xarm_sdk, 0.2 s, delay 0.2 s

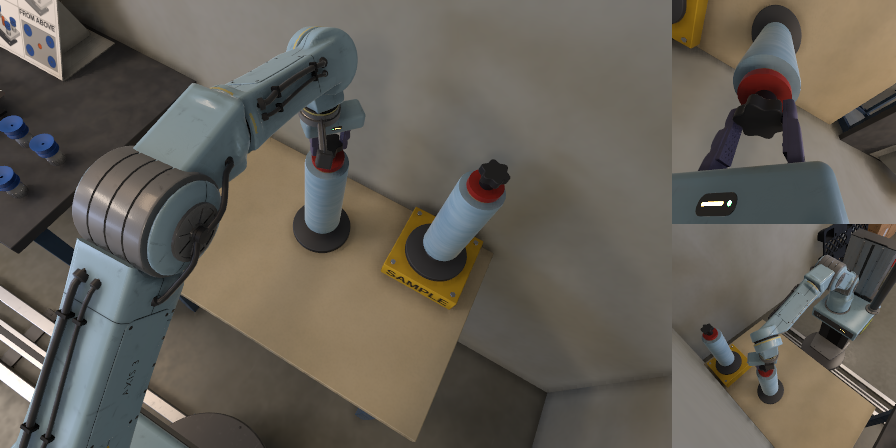R 703 51 1074, -1 0 -100, -75 66 0, 45. Camera 304 -171 1648, 43 18 -88, 50 -86 7
arm.set_servo_cartesian([702.7, 50.7, 1074.2, 179.9, -0.4, -131.1])
arm.set_gripper_position(531)

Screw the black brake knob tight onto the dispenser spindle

arm.set_servo_cartesian([721.0, 57.2, 1074.1, 180.7, 0.4, -183.0])
arm.set_gripper_position(424)
